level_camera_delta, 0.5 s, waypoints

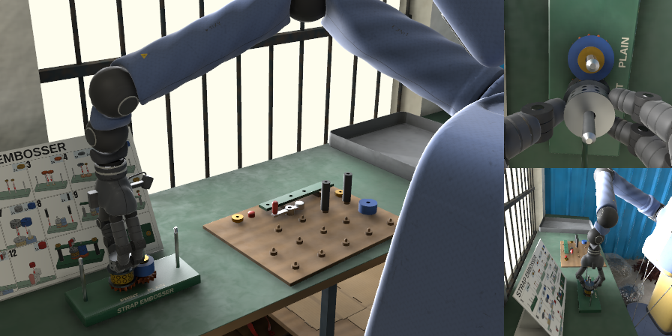R -269 660 1084, 0 100 0, 58 0 -81, 37, tips 0 -31 177, 15 28 178, -15 29 178. Camera 1581, 0 40 92, 100 0 0

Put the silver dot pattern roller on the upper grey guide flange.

R507452504500500500511t500493500i500507501m500506500
